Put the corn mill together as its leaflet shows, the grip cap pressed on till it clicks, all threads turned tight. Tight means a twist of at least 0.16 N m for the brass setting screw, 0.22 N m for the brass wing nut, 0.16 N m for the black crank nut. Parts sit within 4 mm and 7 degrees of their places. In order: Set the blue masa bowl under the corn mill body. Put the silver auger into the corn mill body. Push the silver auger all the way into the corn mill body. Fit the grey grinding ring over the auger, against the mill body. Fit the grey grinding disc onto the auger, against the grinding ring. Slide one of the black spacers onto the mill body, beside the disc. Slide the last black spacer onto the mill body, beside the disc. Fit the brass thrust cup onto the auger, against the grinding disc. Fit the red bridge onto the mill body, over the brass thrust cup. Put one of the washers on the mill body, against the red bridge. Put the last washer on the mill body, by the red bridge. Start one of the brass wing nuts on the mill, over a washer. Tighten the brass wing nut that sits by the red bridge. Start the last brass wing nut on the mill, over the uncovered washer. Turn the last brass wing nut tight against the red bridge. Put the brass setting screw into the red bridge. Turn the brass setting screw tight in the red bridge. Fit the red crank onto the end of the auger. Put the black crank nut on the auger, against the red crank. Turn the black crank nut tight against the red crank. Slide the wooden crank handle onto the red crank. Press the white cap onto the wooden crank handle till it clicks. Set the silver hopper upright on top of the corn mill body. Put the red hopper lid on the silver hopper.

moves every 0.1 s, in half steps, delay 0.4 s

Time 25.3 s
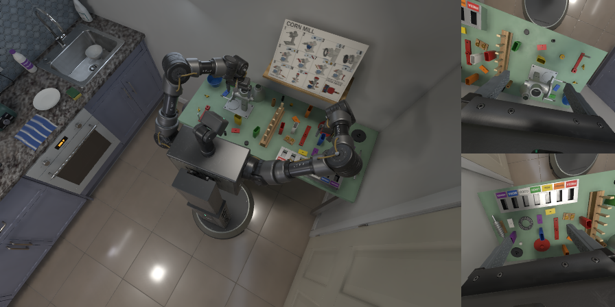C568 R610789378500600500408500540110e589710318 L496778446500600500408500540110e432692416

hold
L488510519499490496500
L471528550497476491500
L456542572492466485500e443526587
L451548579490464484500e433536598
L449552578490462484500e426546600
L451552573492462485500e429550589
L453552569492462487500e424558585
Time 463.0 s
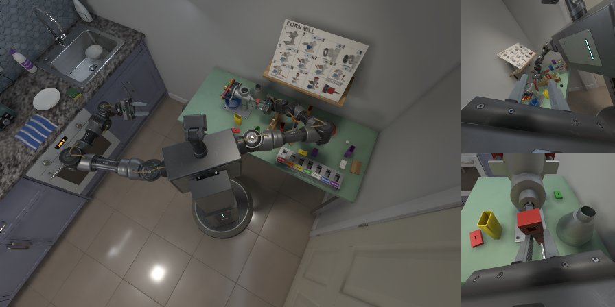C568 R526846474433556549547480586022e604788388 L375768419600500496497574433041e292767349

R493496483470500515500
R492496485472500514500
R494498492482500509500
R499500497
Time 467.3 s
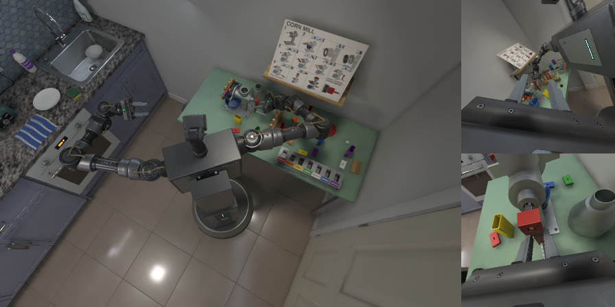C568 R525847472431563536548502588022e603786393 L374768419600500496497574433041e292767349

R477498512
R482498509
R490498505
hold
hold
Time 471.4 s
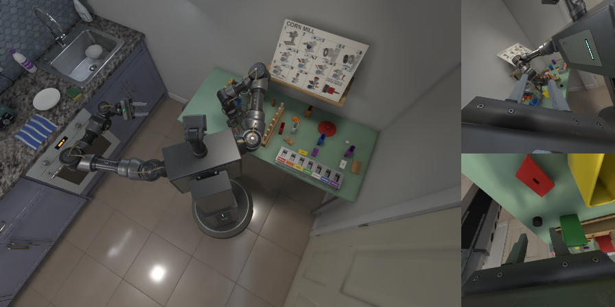C568 R499857425539580454569508572045e522767468 L374768419600500496497574433041e292768349

hold
R498500499
hold
R504504495
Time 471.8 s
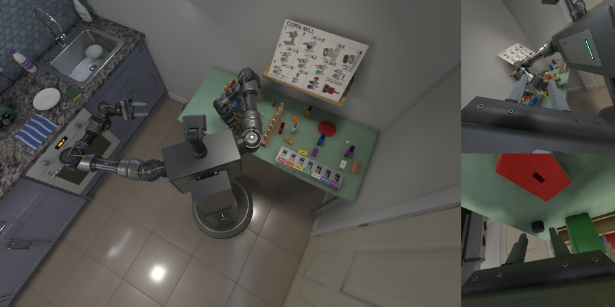C568 R503868418551570451569500572045e511778470 L374768419600500496497574433041e292768349

R510512489
R517520480
R522526478498500499500
R518524483
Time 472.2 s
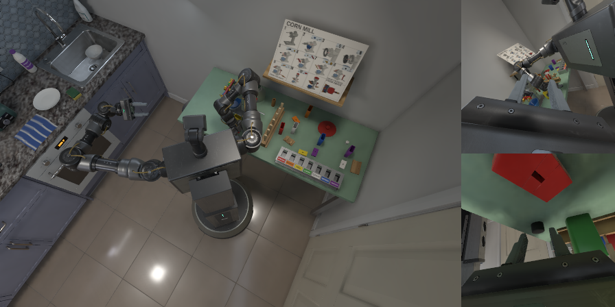C568 R504868418551571451569500572045e511778470 L374768419600500496497574433041e292768349

R511514491
R503506497
hold
hold
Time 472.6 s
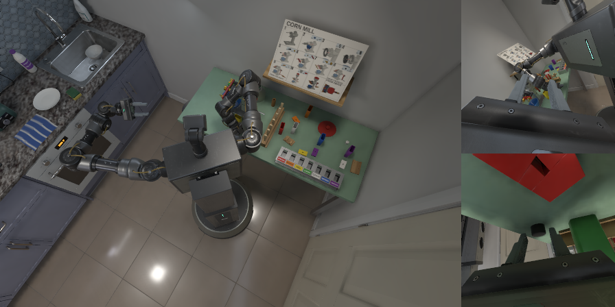C568 R506871415551571451569500572045e512782470 L374768419600500496497574433041e292768349

R500500500500498500460
R500500500500498500460
R500500500500500500460
R500498500500502500462
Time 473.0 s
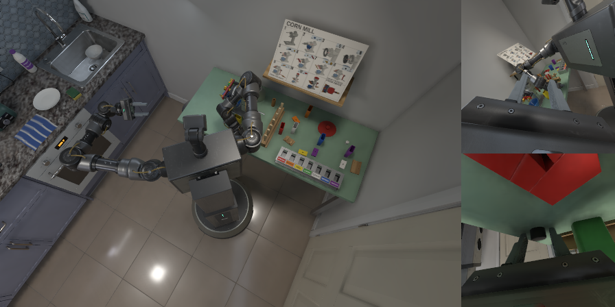C568 R508874413551570451569500572045e513784470 L374768419600500496497574433041e292768349

hold
hold
R500498500
R500482500
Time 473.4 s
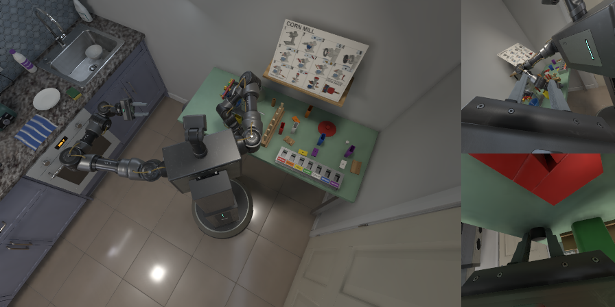C568 R508874413551570451569500572029e513784470 L374768419600500496497574433041e292768349

R500466500
R502470501
hold
R501498498
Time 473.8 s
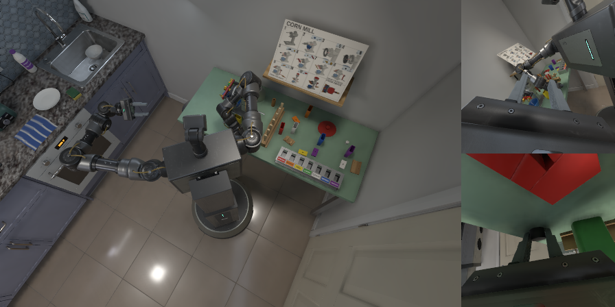C568 R508873413551570451569500572029e513784470 L374768419600500496497574433041e292768349

hold
hold
R475478486
R449458475
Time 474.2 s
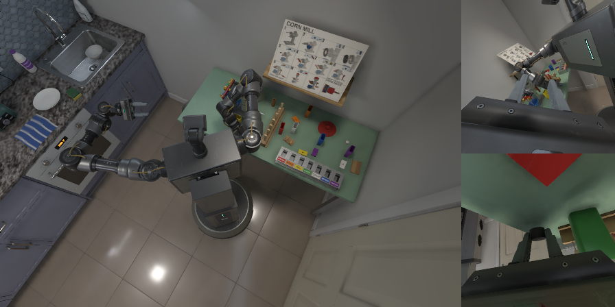C568 R508868413551571451569500572029e514780470 L374768419600500496497574433041e292768349

R428450470
R419452476e430462494
R418452494500500500500
R425454518
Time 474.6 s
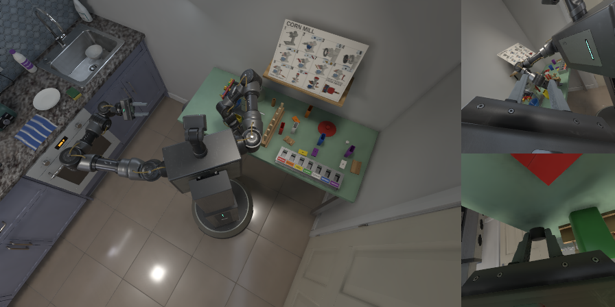C568 R506867412551570450570500572029e513779470 L375768419600500496497574433041e292768349

R445468547
R464484566
R483496551
R495500523
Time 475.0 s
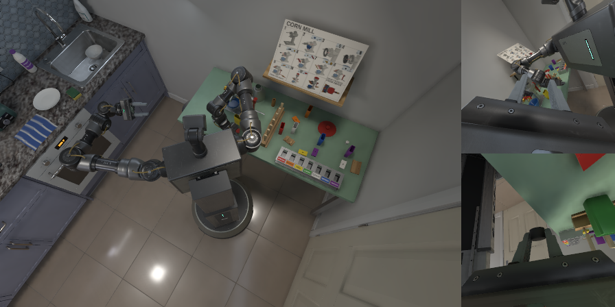C568 R491857409551571451569500572029e499772469 L374768419600500496497574433041e292767349

hold
hold
hold
hold
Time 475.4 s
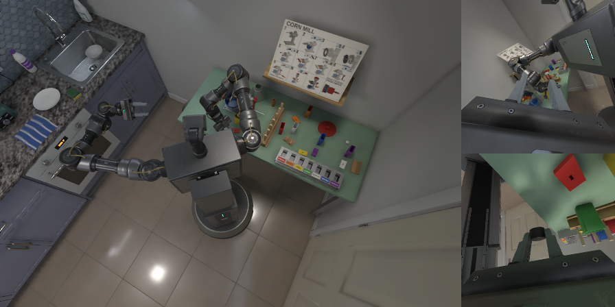C568 R482853419551570451570500572029e496765467 L374768419600500496497574433041e292768349

hold
R502500501
hold
hold
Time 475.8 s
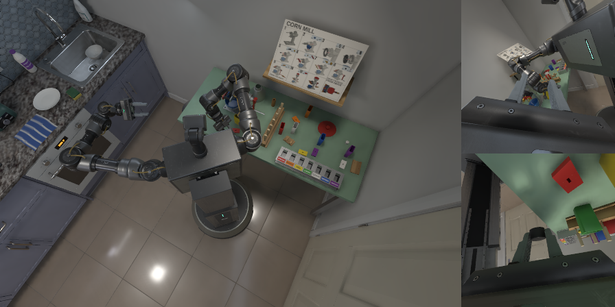C568 R482853419551571451569500572029e495765467 L374768419600500496497574433041e292768349

hold
B499500496
B495500486
B489500471
L506498500 B484501458
B479501448
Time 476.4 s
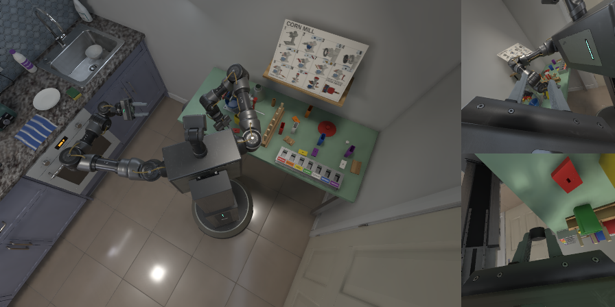C568 R482853419551571451569500572029e495765467 L374768419600500496497574433041e292768349

R505500497 B476501440
B473501435
B473501433
R499500497 L501500498 B474501434
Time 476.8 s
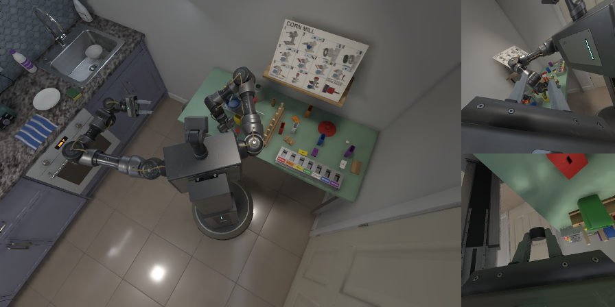C568 R490853413547570447575500566029e507765459 L382768422599500488492574433041e294768360

B477501440
B480500448
B484500458
L495500503 B489500471
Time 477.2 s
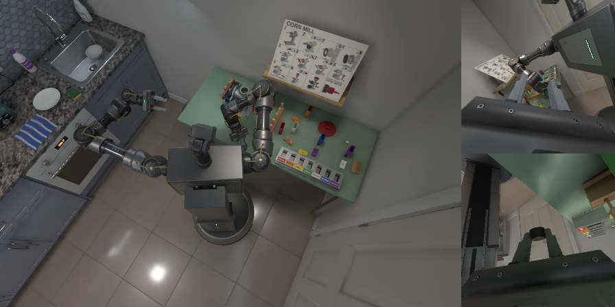C568 R506853393535571438587500549029e532765435 L403768424595500467478574436041e304767381

B495500483
R499500504 L496500501
hold
hold
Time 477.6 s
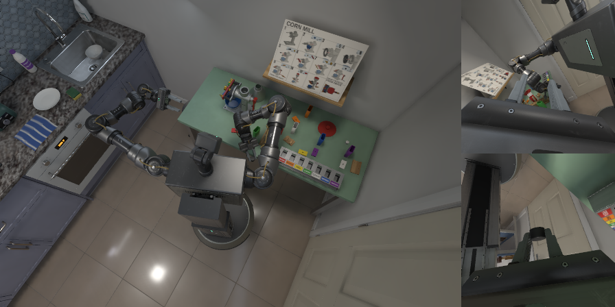C568 R516853374524571434594500535029e548765412 L419768422588500453468574441041e314767396

hold
hold
hold
hold
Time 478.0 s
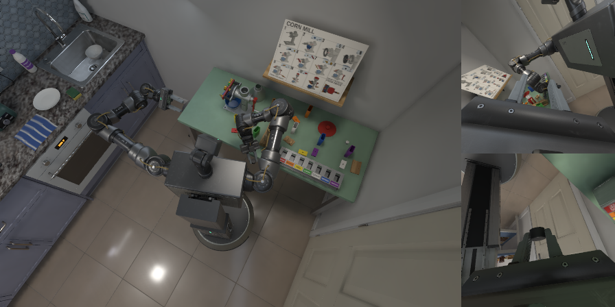C568 R516853372523571433595500532029e550765409 L420768421587500451467574441041e315768397

L499502502
hold
hold
R516492497506498508500 L517512506496494505500
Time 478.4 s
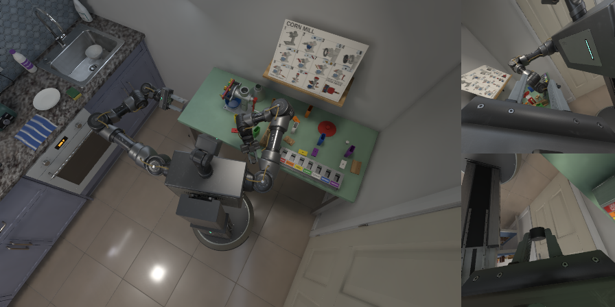C568 R517853372523571433595500532029e550765408 L421768421587500450467574442041e316768398

R530484497512496514500 L530526512494488511500
R539478496515496518500 L539532515493484515500
R539480496515494518500 L544534514493484517500
R534478505513494517500 L552544521488480519500
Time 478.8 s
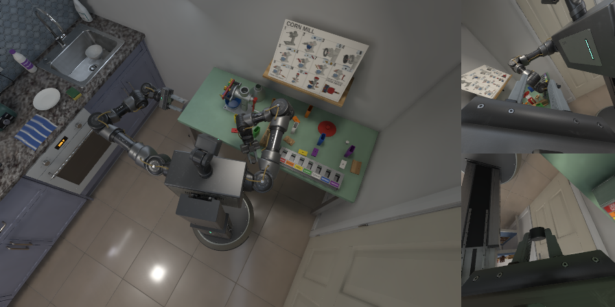C568 R517853372523571433595500532029e551765408 L421768422587500450467574442041e316768398

R527474513513494517500 L560556528485474520500
R524472518514494515500 L564562531484470522500e519496525
R524470523516492516500 L566562530484468522500
R523466539519490521500 L566560530483468520500
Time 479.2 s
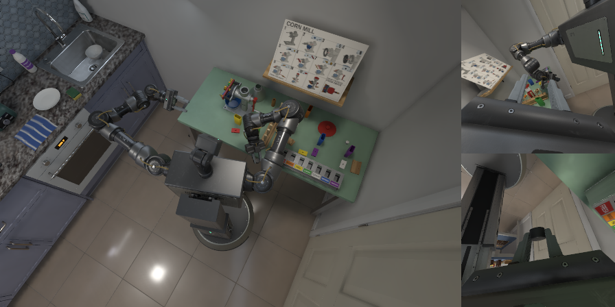C568 R523849371516579441593507535029e563760402 L428774424591506458466568435041e317766400

R521462557524488524500 L566560530484468518500
R516464573527488528500 L564560531482466517500
R512470580529486526500e542478448 L564558531482466515500
R507478582530486524500e532484458 L562556530482466515500
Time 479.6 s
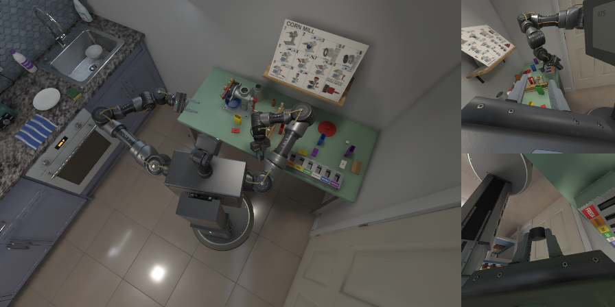C568 R529844374510586450590513540029e574753393 L440786430595516475470556422041e322764405

R505482583531486522500 L562556530483466513496
R505486583529486522500 L560556530482464511500e570492550
R506488586531486522500 L562558529482464511491e576496552
R506492586531486522500 L564556529482464509500e582498552
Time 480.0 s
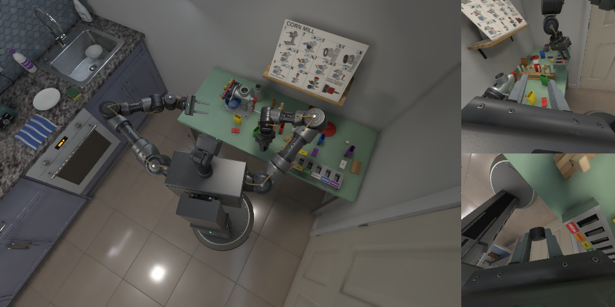C568 R532837388497594466583521551029e584747381 L454798436597526494483543411041e330763414

R506494586531486521500 L562552530483464507496
R506496586532486519500 L560554530483462507500
R506496586534486517500 L560552528484462505500
R508498587534486517500 L562552529484462505500
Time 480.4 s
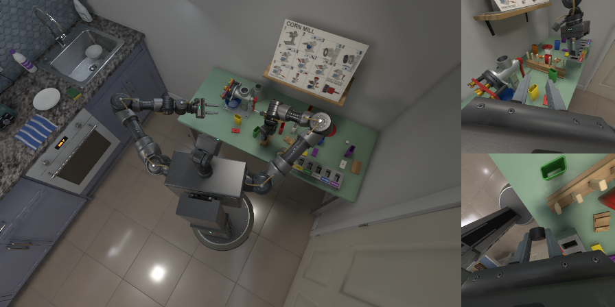C568 R533834405484598485574522564029e589747375 L466809442593535513502531405032e343762424

R508500587534486517500 L562552529484464505500
R507502588534486517500e514530496 L564550529486462504500
R507504588535488515500 L563550527487462502500
R505504588536488514500 L563548527487462502500
